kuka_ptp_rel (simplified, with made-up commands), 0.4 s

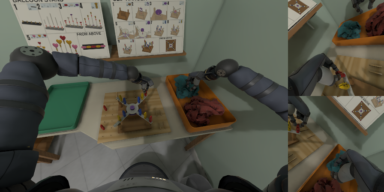R joints 66 64 -62 107 68 -64 23, 564 -287 221, 0 0 -100, 95 32 0, 8, tips 15 31 125, 16 63 126, 6 44 74, -10 40 66, -21 39 60. L joints 102 18 -119 91 70 -36 53, 592 -13 165, 0 -1 -100, -82 57 -1, 0, tips 16 -35 124, 16 -56 125, 6 -45 63, -10 -43 56, -22 -41 51. Torso joints 707. Base. Head 0 49. Camera 128 0 636, 66 0 -75, 0 -100 0

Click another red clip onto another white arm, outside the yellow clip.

R: PTP_REL {A1 0.01, A2 -0.21, A3 -0.04, A4 -0.34, A5 0.03, A6 0.00, A7 -0.17}
R: GRIP(7.4)
L: PTP_REL {A1 -1.37, A2 -0.29, A3 -0.21, A4 -0.63, A5 -1.49, A6 0.48, A7 0.69}
L: GRIP(0.0)
